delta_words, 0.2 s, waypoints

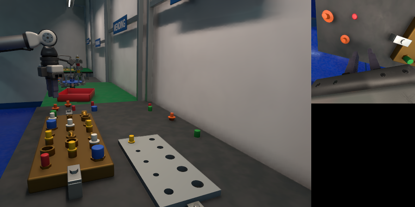R -421 168 831, 1 100 0, 81 -1 -59, 26. Base. Camera 256, 1 23 97, 100 -3 0

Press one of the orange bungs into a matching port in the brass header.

R left 18 down 13 away 41 ccw 8
